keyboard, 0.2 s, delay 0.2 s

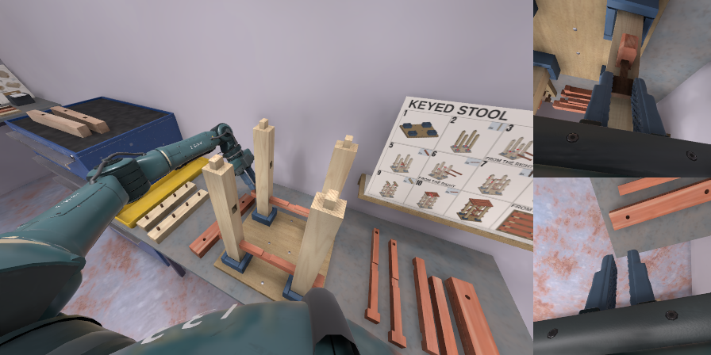R 458 280 -31, 1 100 0, 48 0 88, 14. L -46 445 483, 49 83 -25, 45 0 89, 21. Base. Head 15 41. Camera 632, 0 65 76, 100 0 0

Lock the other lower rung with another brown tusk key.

L> d1 f9 w1 x21
